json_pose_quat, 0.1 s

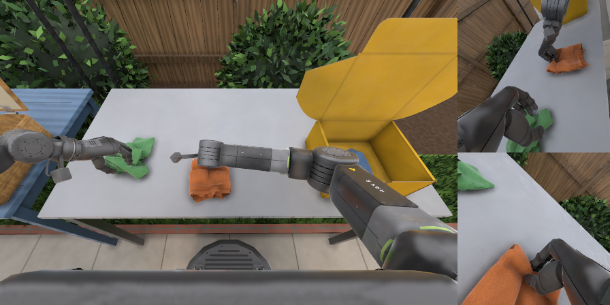R 438 77 19, -7 -1 -100, 99 11 -7, 3, tips 15 32 124, 21 49 125, 4 50 125, -13 47 122, -27 49 109. L 368 352 123, 0 0 -100, -71 70 0, 33, tips 15 -23 124, 21 -71 125, 4 -71 125, -12 -72 121, -28 -74 109. Base. Head 0 54. Camera 71 3 630, 57 0 -82, 0 -100 0
{"right": {"position": [0.438, 0.077, 0.019], "rotation": [0.023, -0.666, -0.745, 0.025], "gripper": 0.003, "thumb": [0.015, 0.032, 0.124], "index": [0.021, 0.049, 0.125], "middle": [0.004, 0.050, 0.125], "ring": [-0.013, 0.047, 0.122], "little": [-0.027, 0.049, 0.109]}, "left": {"position": [0.368, 0.352, 0.123], "rotation": [0.002, -0.385, 0.923, -0.001], "gripper": 0.033, "thumb": [0.015, -0.023, 0.124], "index": [0.021, -0.071, 0.125], "middle": [0.004, -0.071, 0.125], "ring": [-0.012, -0.072, 0.121], "little": [-0.028, -0.074, 0.109]}, "base": [0.000, 0.000, 0.000], "head": [0.001, 0.949]}

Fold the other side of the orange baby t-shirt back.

{"right": {"position": [0.438, 0.077, 0.015], "rotation": [0.022, -0.667, -0.745, 0.025], "gripper": 0.000, "thumb": [0.019, 0.066, 0.109], "index": [0.018, 0.030, 0.116], "middle": [0.005, 0.040, 0.121], "ring": [-0.013, 0.046, 0.122], "little": [-0.027, 0.050, 0.109]}, "left": {"little": [-0.027, -0.074, 0.109]}, "head": [0.002, 0.948]}
